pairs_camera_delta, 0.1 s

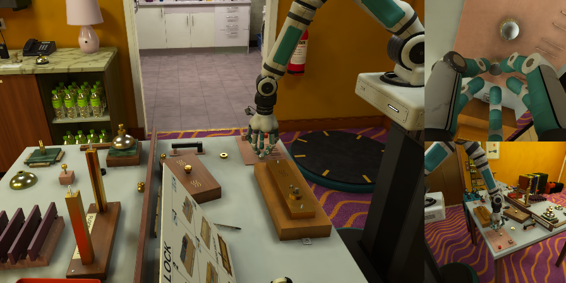R 187 28 1274, 1 89 46, 92 18 -35, 32, tips 0 -24 147, 23 -7 146, 14 19 146, -14 19 147, -23 -7 146. Base. Camera 662, -1 -88 -47

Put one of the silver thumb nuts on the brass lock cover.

position x=+0 y=+10 z=+7 rotation rx=+0.1 ry=+0.0 rz=+0.0 grip=+1 thumb thumb_x=+0 thumb_y=+0 thumb_z=+0 index index_x=+0 index_y=+0 index_z=+0 middle middle_x=+0 middle_y=+0 middle_z=+0 ring ring_x=+0 ring_y=+0 ring_z=+0 little little_x=+0 little_y=+0 little_z=+0 | base forward=+0 left=+0 turn_left=+0.0
